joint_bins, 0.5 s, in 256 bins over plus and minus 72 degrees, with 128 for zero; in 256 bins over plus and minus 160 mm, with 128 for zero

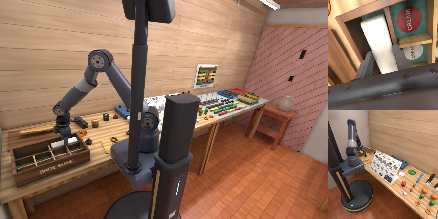R joints -52 46 91 -9 37 -35, 370 358 67, 14 2 -99, -99 -6 -14, 41. Torso joints 505. Base. Camera -588 481 688, 68 -62 -39, -62 -77 12

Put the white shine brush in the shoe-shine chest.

128 128 128 128 128 129 130 128 128 128 128
